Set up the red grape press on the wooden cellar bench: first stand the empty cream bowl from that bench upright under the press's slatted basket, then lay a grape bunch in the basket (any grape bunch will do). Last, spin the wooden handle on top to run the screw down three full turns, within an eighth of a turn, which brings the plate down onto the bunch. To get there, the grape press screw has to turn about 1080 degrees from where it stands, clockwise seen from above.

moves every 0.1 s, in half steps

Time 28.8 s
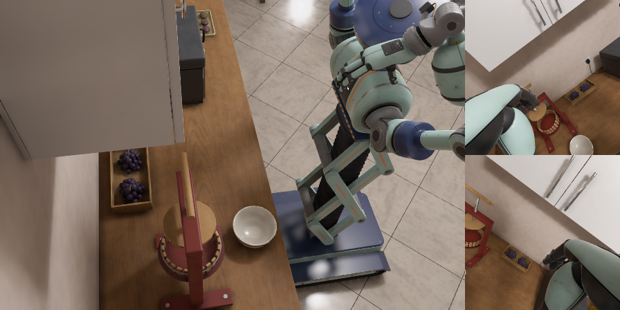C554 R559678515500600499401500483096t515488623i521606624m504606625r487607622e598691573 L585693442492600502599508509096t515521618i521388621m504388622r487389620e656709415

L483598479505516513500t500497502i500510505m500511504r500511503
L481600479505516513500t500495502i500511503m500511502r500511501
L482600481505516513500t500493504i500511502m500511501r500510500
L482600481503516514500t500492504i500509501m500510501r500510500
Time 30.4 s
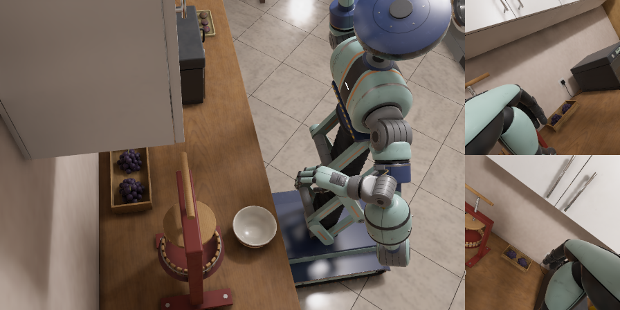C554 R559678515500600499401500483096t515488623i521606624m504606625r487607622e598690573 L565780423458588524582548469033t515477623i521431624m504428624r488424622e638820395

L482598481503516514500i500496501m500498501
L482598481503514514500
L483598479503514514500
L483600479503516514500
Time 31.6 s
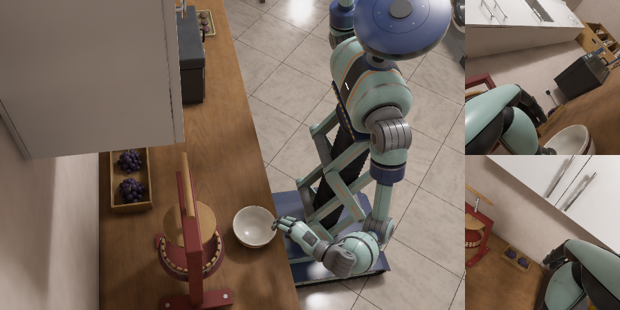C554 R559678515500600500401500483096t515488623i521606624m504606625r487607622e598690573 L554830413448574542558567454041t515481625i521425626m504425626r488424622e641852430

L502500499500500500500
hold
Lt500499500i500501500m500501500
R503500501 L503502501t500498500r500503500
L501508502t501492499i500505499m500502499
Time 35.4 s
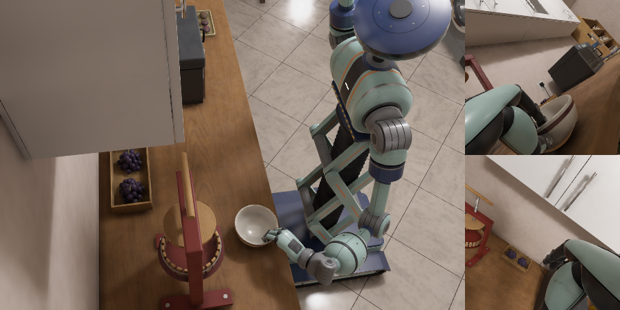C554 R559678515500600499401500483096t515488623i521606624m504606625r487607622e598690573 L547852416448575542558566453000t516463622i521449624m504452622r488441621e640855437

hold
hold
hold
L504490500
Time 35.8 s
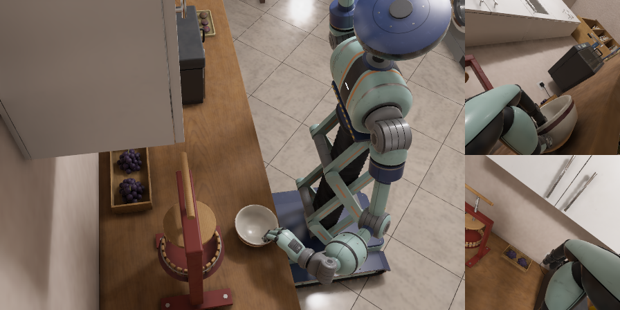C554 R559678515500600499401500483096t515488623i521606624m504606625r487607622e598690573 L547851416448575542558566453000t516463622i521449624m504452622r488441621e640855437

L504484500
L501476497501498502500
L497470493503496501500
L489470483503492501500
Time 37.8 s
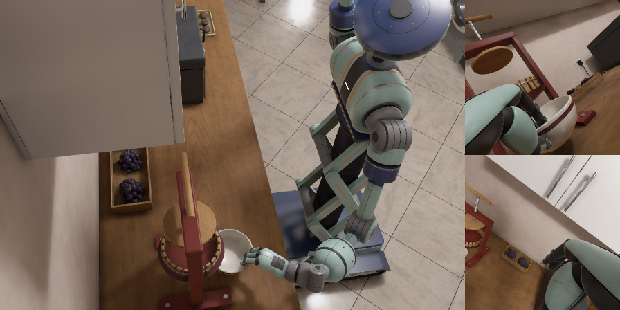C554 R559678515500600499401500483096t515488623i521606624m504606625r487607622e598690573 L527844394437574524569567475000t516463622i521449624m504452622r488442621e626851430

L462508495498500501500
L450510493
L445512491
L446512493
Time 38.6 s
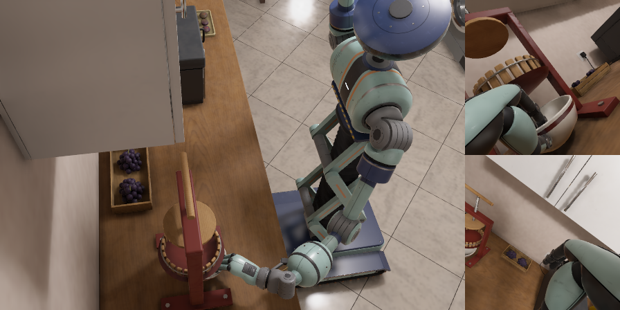C554 R559678515500600499401500483096t515488623i521606624m504606625r487607622e598690573 L505850390437574523569567474000t516463622i521449624m504452622r488442621e609845426

L474506495
L484506498
L492506501
L496504501
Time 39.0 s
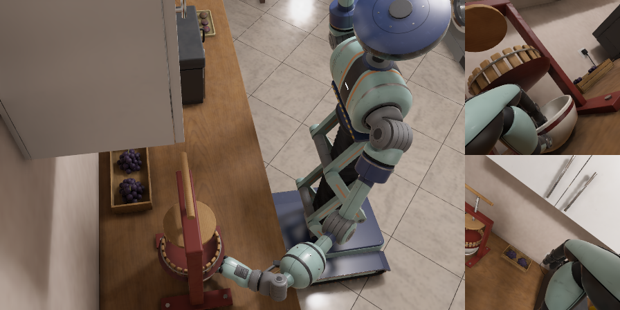C554 R559678515500600499401500483096t515488623i521606624m504606625r487607622e598690573 L500852389437574523569567474000t516463622i521449624m504452622r488442621e605843425

L501504502500500500500t502477491i498515494r500503499
Lt501492497i499505498m500502499r500501500
L501502502t500501500i499500500m500499500r500499500
Li499499500
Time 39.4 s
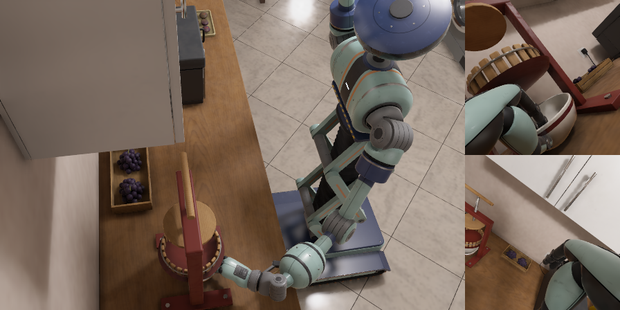C554 R559678515500600499401500483096t515488623i521606624m504606625r487607622e598690573 L500852389437574523570567474000t516465622i521448625m503451623r488441621e605842425

Li500499500m500499500r500499500
Lt500501500m500499500r500499500
Lt500503500i500498499m500497500r500497500
Lt500508501i500491500m500489501r500494500
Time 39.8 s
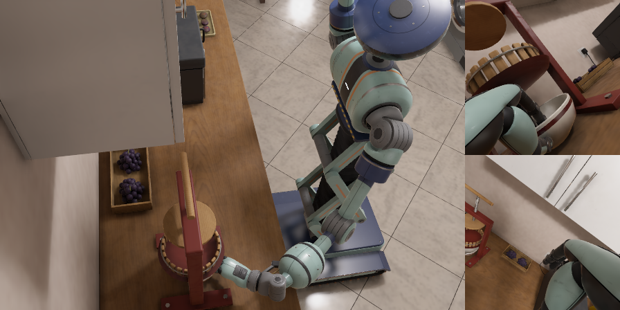C554 R559678515500600499401500483096t515488623i521606624m504606625r487607622e598690573 L500853389437574523570567474004t516466622i521445625m503449623r488439621e605843425

Lt499511501i500485499m499483501r500490500
L504498500t499511502i499482499m500484502r500489501
Lt499506501i499490500
Li500498501m501496501r500497500
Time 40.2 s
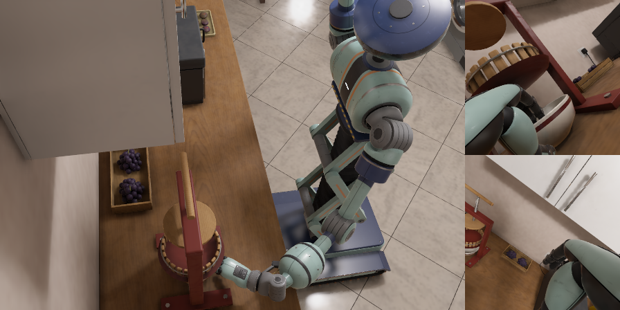C554 R559678515500600499401500483096t515488623i521606624m504606625r487607622e598690573 L500853389437574523570567474035t515478624i521427624m503431625r488427622e605843425

Lt500499500r500501500
hold
Li500501500
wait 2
L506492500t500504500i500496500m500495500r499496500
L512486498t500507500i500493500m500492500r499494500
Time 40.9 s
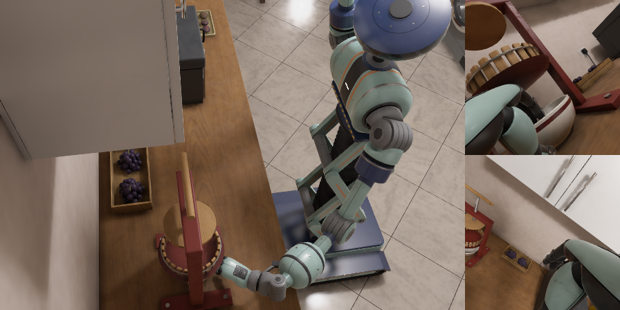C554 R559678515500600499401500483096t515488623i521606624m504606625r487607622e598690573 L500852389437574523569567474035t515478624i521428625m504429625r488427622e605843425

L521480494t500506500
L531472492r500497500
L546464491
L558460490500498500500t500497500i500502500m500501500r500502500
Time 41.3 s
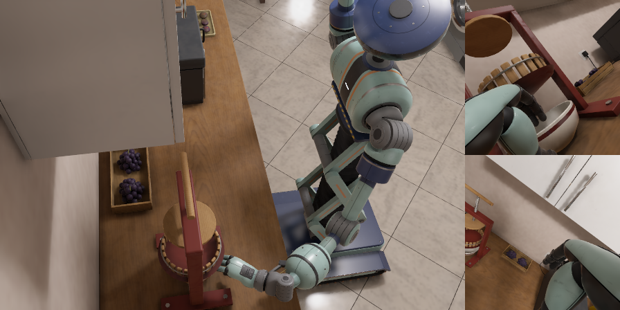C554 R559678515500600499401500483096t515488623i521606624m504606625r487607622e598690573 L506847387437574523569567474047t515484624i521422625m504422625r487422622e609844424

L567466502501498497500t500494500i500505500m500504500r500505500
L565474520501498497500m500504500r500505500e530518512
L552492546501496497500t500501500i500501500m500501500
L532506571500492496500t501493499i500504500m500502500
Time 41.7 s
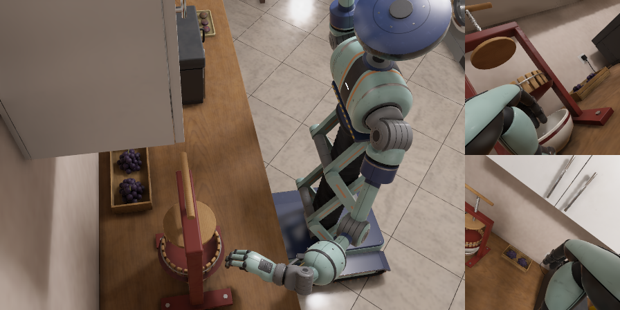C554 R559678515500600500401500483096t515488623i521606624m504606625r487607622e598691573 L518842391438575521571566476038t515479624i521426625m504426625r487427622e619849427

L506514590500490494500t500499500i500501500m500501500r500501500
L487518599500490494500t500497500i500502500
L470514601500490494500t500502500m500501500e481522567
L459504599500488494500e475514552
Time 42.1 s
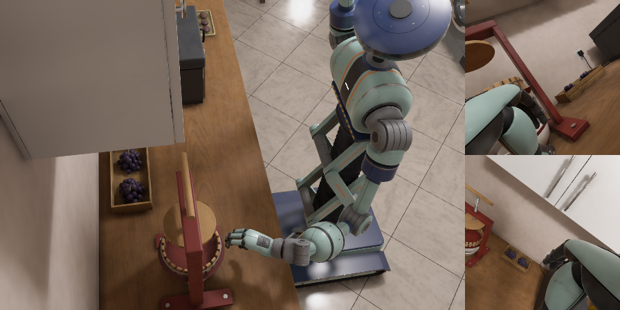C554 R559678515500600500401500483096t515488623i521606624m504606625r487607622e598691573 L516846411441579516577561481034t515477624i521429625m504427625r487428622e623856441

L447496595500488494500e470504529
L440492589498490494500i500499500e467496504
L434484585498490494500e453488494
L430480580500490494500e437484498
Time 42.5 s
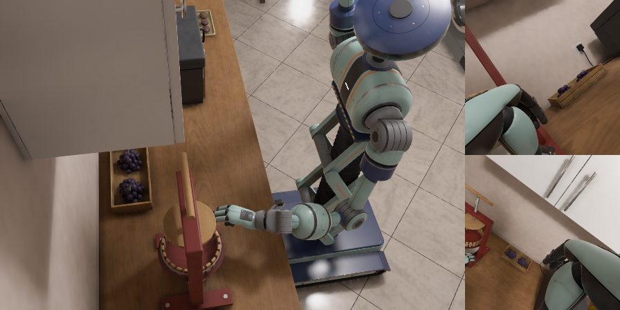C554 R559678515500600500401500483096t515488623i521606624m504606625r487607622e598691573 L503845430444582510581557487035t515478624i521428625m504428625r487428622e619856445

L425476578500490494500e424478497
L422478575500490494500e413474503
L420476571498490494500e410466505
L420474571498490494500e406458500
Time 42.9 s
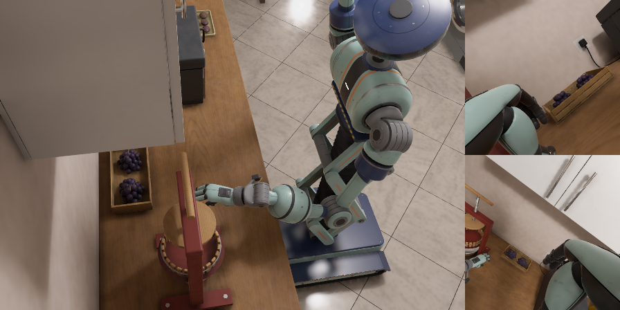C554 R559678515500600500401500483096t515488623i521606624m504606625r487607622e598691573 L485841446448585506585553493035t515478624i521428625m504428625r487428622e605852445

L419472569500490494500e404448496
L419474567500490494500e401442499
L417474568498490494500e399432504
L417478568498490494500e399424511
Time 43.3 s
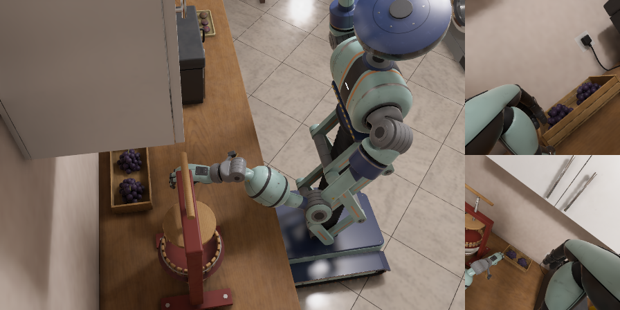C554 R559678515500600499401500483096t515488623i521606624m504606625r487607622e598691573 L467836460452587501587548500035t515478624i521428625m504428625r487428622e586841444

L419480569500488494500e400416519
L421482569500488494500e405410532
L432484562500490494500e417418553
L443488554500492494500e431430567
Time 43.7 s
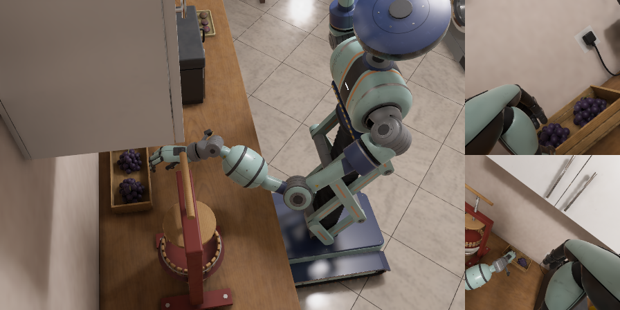C554 R559678515500600500401500483096t515488623i521606624m504606625r487607622e598690573 L449833474456590496589544507035t515478624i521428625m504428625r487428622e569825450

L463494542500494496500e451446562
L477496530499496498500
L492496514500498500500
hold
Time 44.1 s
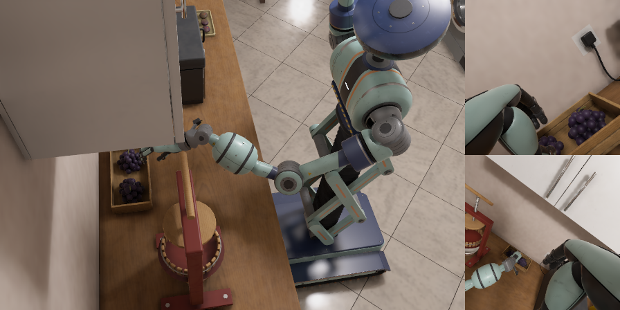C554 R559678515500600499401500483096t515488623i521606624m504606625r487607622e598690573 L443832480458591495590542510035t515478624i521428625m504428625r487428622e563819458

hold
hold
hold
hold
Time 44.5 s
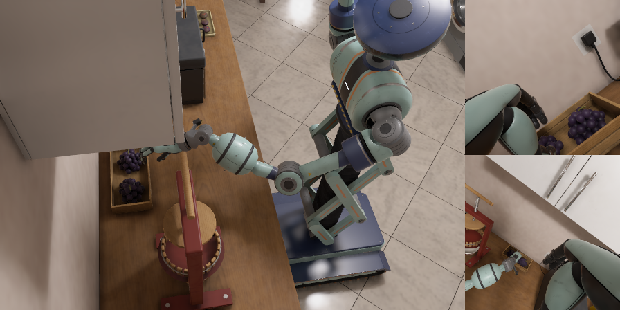C554 R559678515500600499401500483096t515488623i521606624m504606625r487607622e598690573 L443832480458591495590542510035t515478624i521428625m504428625r487428622e563819458

hold
L504500500
hold
hold
hold
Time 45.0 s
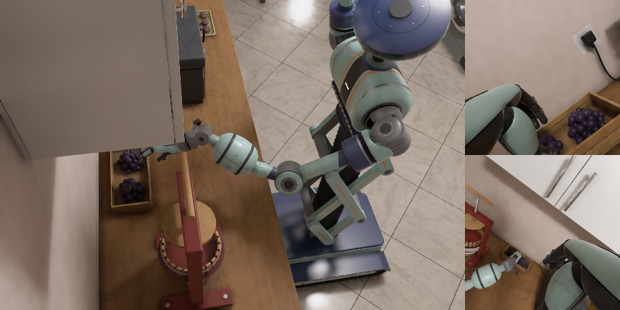C554 R559678515500600499401500483096t515488623i521606624m504606625r487607622e598690573 L443833480458591495590542510035t515478624i521428625m504428625r487428622e563819458

L502506499
L497518499
L492534497500498500500
L490546495
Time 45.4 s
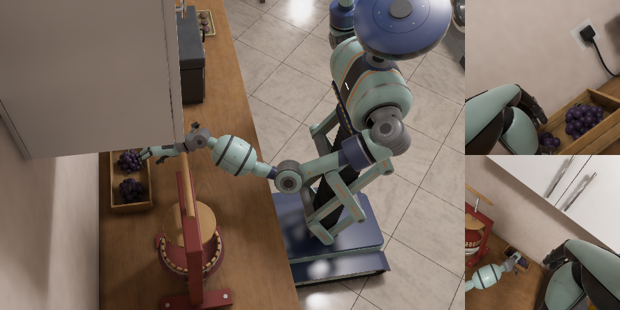C554 R559678515500600500401500483096t515488623i521606624m504606625r487607622e598690573 L441838479458591495590542511035t515478624i521428625m504428625r487428622e563820459

L490550497500498500500
L496550500e484478519
L501546502e485476510
L505542496e485478512
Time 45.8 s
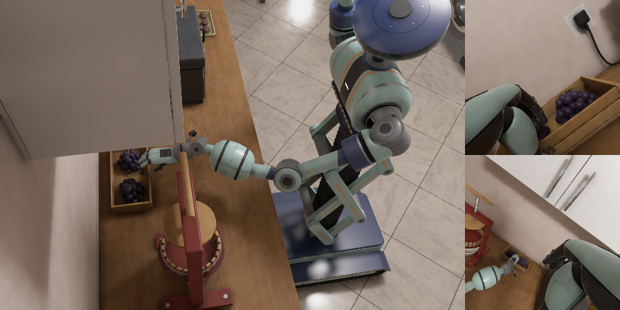C554 R559678515500600499401500483096t515488623i521606624m504606625r487607622e598691573 L439849479458591494590542511035t515478624i521428625m504428625r487428622e563819460

L510534498e489486517
L518528502
L526518505
L533506507
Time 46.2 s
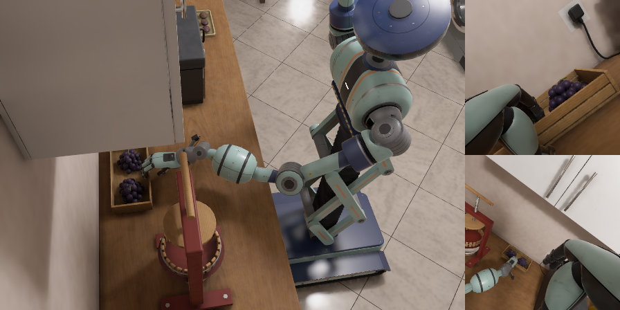C554 R559678515500600499401500483096t515488623i521606624m504606625r487607622e598690573 L442855480458591494590542512036t515478624i521427625m504427625r487427622e565823459

L541500506
L548500507i500503500m500502500
L555500509
L562500511i500505500m500503500
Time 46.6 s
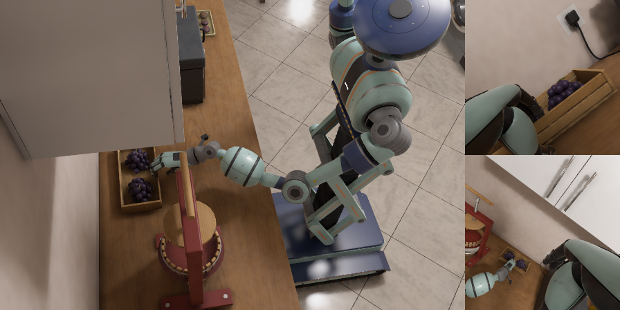C554 R559678515500600499401500483096t515488623i521606624m504606625r487607622e598690573 L451855481458590494590543511037t515478624i521425626m504426626r487426622e571830456

L566500511r501502499
L566500511i500506499m500503500
L564500512501500497500i500506499r500502499
L562500511m500503499
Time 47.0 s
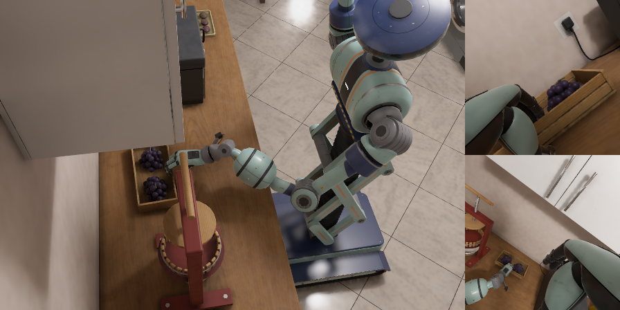C554 R559678515500600499401500483096t515488623i521606624m504606625r487607622e598690573 L464855484458591495590542512036t515478624i521427626m504428626r488428621e579838452

L550500509i500506499e514512492
L539498507r500501500e506504493
L523494504i499506499r500500501
L510488503t500502501i499503499m501499500r500497501
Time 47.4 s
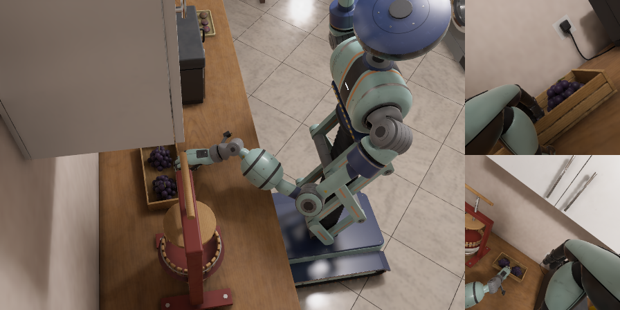C554 R559678515500600500401500483096t515488623i521606624m504606625r487607622e598691573 L470855485459591495590542512034t515478624i521428626m504429625r487428622e584841450

L500474500t500506501i499499499m501494500r500493500
L496456500t500507500i500495499m500491499r500493500
L497446499498502501500i500494500m500494500r500495500e466466489
L499446498498504501500t500499500i501498501m500500501r500501500e463458476
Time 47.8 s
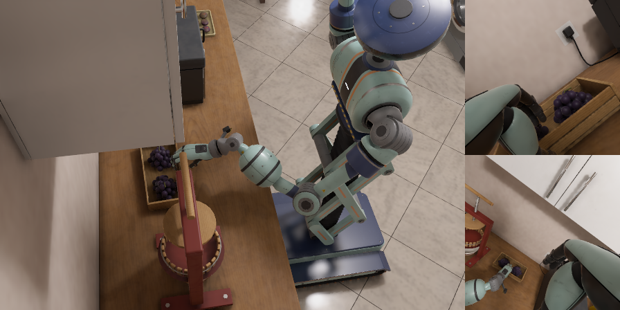C554 R559678515500600499401500483096t515488623i521606624m504606625r487607622e598691573 L469846485458591494590542510048t515485624i521423625m504421625r487421622e581838449

L497456493495510498500t500501500i500497501m500499501r500499500e465458471
L495468491490518495500t500505500i500494500m500496500r500495500
L493480488485526495500t500509500i500490500m500492500r500491500
L491486486485532493500t500511500i500489500m500490500r500490500
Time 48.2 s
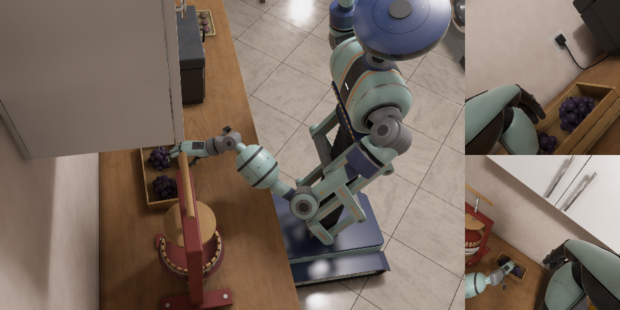C554 R559678515500600499401500483096t515488623i521606624m504606625r487607622e599691573 L467841482461592493592539494060t515491624i521415626m504416626r487415622e576831441

L489490483485534493500t500511500i500489500m500489500r500490500
L489490483485532493500t500511500i500490500m500489500r500490500
L490492485483532494500t500511500i500490500m500489500r500489500
L490492485483532494500t500509500i500494501m500491500r500491500
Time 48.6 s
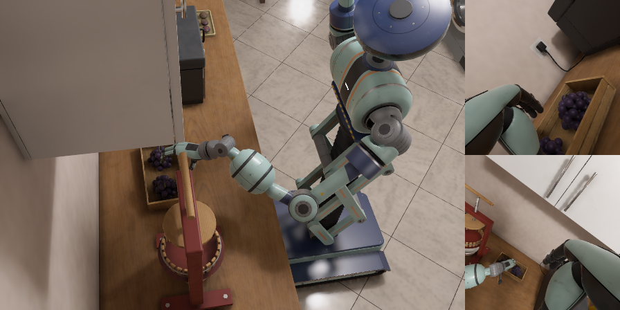C554 R559678515500600499401500483096t515488623i521606624m504606625r487607622e599691573 L464839479463593491589532467090t515506625i521401626m504401626r487401622e573823434

L489492483485532493500i500495500
L490490485485534493500
L490492485483534494500
L490492485483532494500
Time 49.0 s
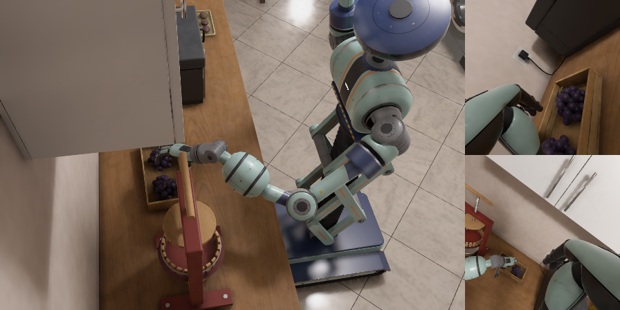C554 R559678515500600499401500483096t515488623i521606624m504606625r487607622e599691573 L461838475466593488579522443095t515508624i521399626m504398626r487397622e570814430

L490492485485532493500
L490492485485532493500
L492494486485530493500
L493494488485528495500
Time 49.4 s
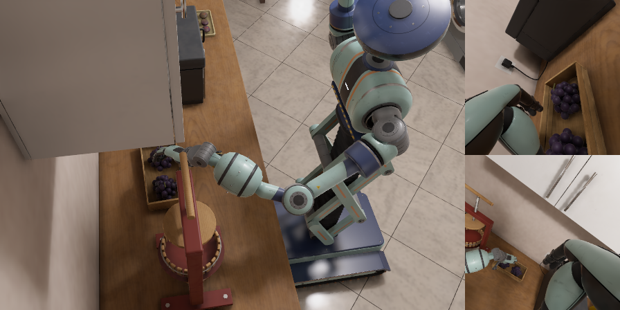C554 R559678515500600499401500483096t515488623i521606624m504606625r487607622e599691573 L458837472468593485565510424095t515509624i521399626m504398626r487397622e565806430

L495492491488522496500
L500494494492514497500
L503496497497508499500
hold
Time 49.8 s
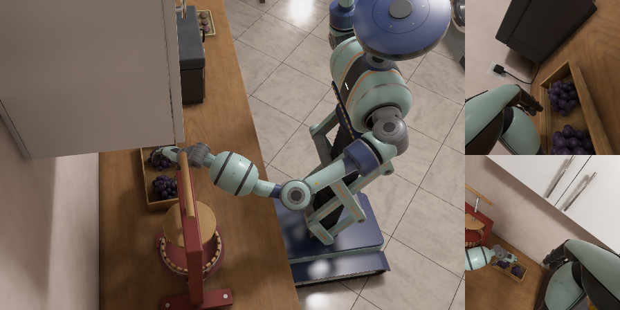C554 R559678515500600499401500483096t515488623i521606624m504606625r487607622e599691573 L457836470468593484557506418095t515509624i521399626m504398626r487397622e563803432

hold
hold
L504506499500498500500
L500518496500496500500
L499532492498494501500
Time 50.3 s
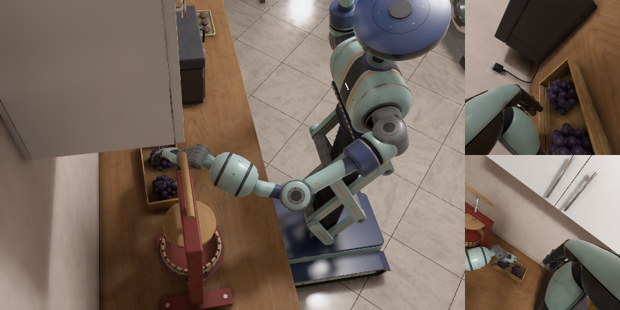C554 R559678515500600499401500483096t515488623i521606624m504606625r487607622e599691573 L457838470468593484558506419095t515509624i521399626m504398626r487397622e563804433

L498542490498494501500
L498546490500496500500
L499544492501496502500t500502499i500497499m500498499r500498500
L500536496t500505498i500494498m500494499r500494499
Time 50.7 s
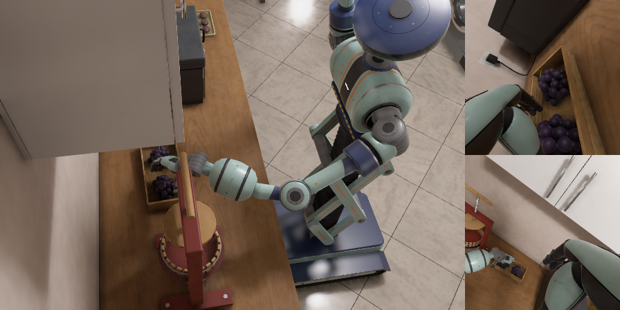C554 R559678515500600499401500483096t515488623i521606624m504606625r487607622e599691573 L455848467469593483561506421096t515509624i521399626m504397626r487397622e564807434

L501528497t500508496i500490495m500491497r500491497
L504522499t500508496i500491495m500492497r500492497
L506520498
L504518499t500502499i500493497
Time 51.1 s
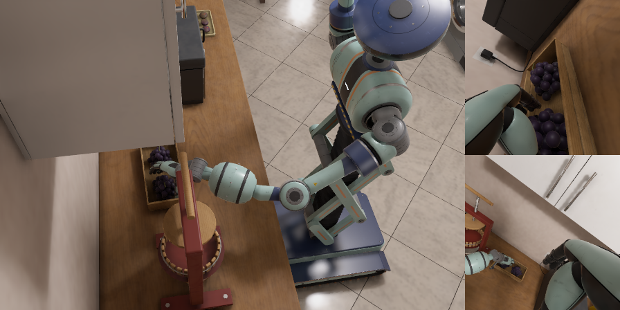C554 R559678515500600499401500483096t515488623i521606624m504606625r487607622e599691573 L455854467468593482561506421096t515518620i521392623m504388622r487387619e564810436

L504516499500500500500r500500499
L504514499i500496498
L504512500i500500499
L506508500i500501500
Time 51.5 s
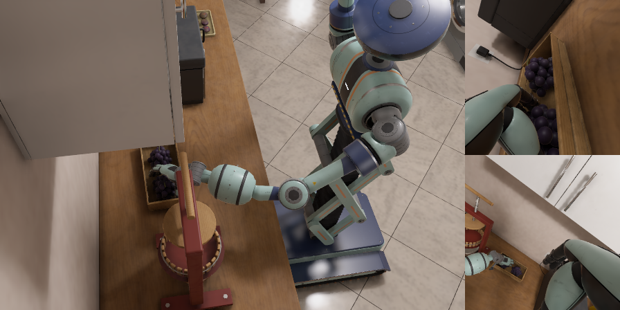C554 R559678515500600499401500483096t515488623i521606624m504606625r487607622e599691573 L454858466469593482561506421096t515518619i521389622m504387622r487387618e564811438

L506504500
Li501497498
L508504499i501496497
Lt501499501i501496496
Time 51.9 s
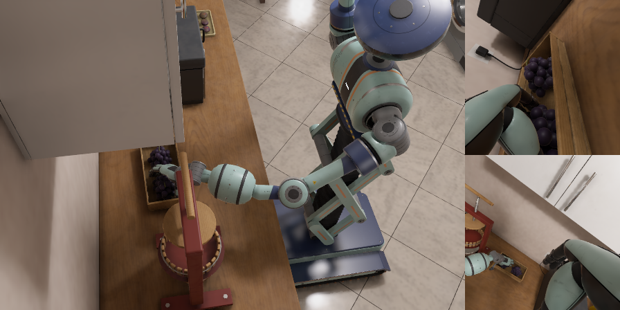C554 R559678515500600499401500483096t515488623i521606624m504606625r487607622e599691573 L454858467468593482561506421096t514519619i521390622m504387622r487387618e563811438

L507504497i501495495
Lt502498501i500505502m500502501r500500501
Lt502494503i500508505m500506503r500504503
Lt502491504i500509505m500509503r500508503
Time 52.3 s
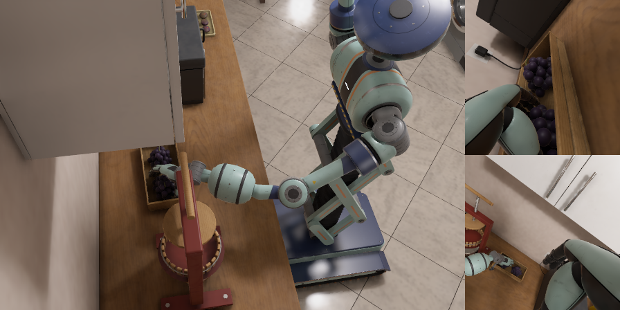C554 R559678515500600499401500483096t515488623i521606624m504606625r487607622e598691573 L454859467469593482561505421096t514519620i521391623m504390623r487388619e563810439

Lt501488505i500509503m500511502r500510502
Lt501486504i500501500m500511500r500510501
Lt502485503m500511500r500510500
Lt502489503i500503501m500501500r500502500
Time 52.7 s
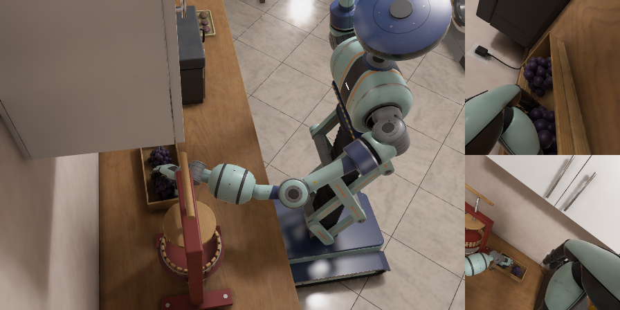C554 R560678515500600499401500483096t515488623i521606624m504606625r487607622e598691573 L454858466469593481561505421096t513516621i521394624m504400625r487402621e563810438

Lt503472506i500512504m500504501
Lt503458505i499521505m500510501
Lt503454504i499521504m500513501
Lt504455504i499522504m500513500r500501500
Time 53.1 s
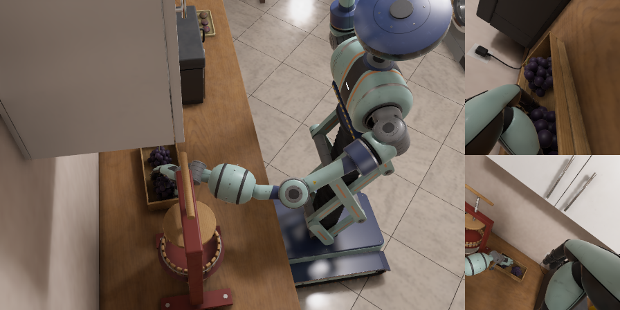C554 R560678515500600499401500483096t515488623i521606624m504606625r487607622e598691573 L454858466469593481561505421096t512512623i521397625m504401626r487401621e563810438

hold
hold
L506500498
L506490498
L506472500
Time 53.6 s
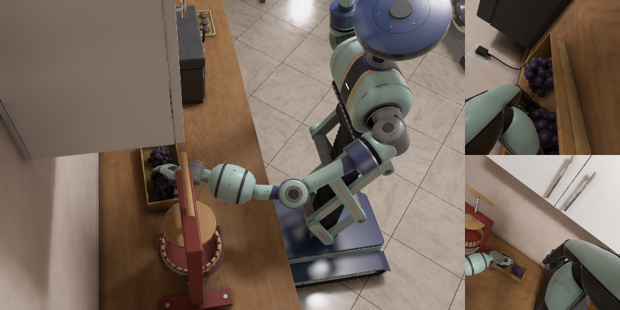C554 R559678515500600499401500483096t515488623i521606624m504606625r487607622e598691573 L454858466469593482561505421096t513512623i521398625m505401626r487401621e563810438

L506452500
L511432500
L520424497500502504500e490468491
L534424487497502508500
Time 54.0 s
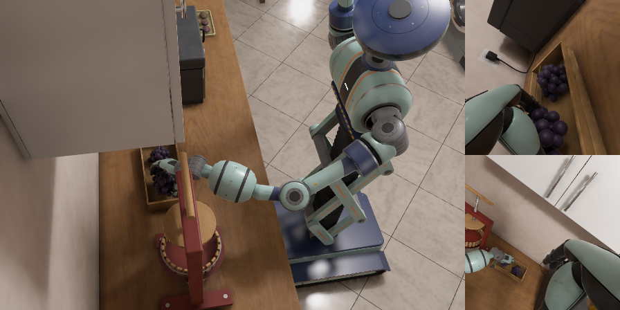C554 R559678515500600500401500483096t515488623i521606624m504606625r487607622e599691573 L455847466468593482561506421096t515511623i521398625m504401626r487401621e564807433

L547428478495504508500t501457503i500521504
L563436468493506509500
L575438461492506512500
L584442457490508514500
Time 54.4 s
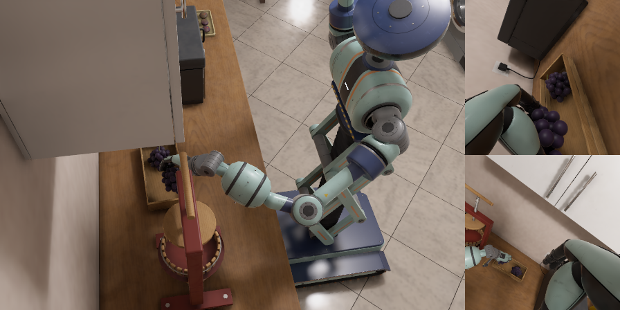C554 R559678515500600499401500483096t515488623i521606624m504606625r487607622e598690573 L466833459460589478557506418096t515511623i521398626m505401626r487401621e573806418

L587444454491508516500t500457503m499512500
L588448449491508516500
L586454446489508515500
L584460440489510515500
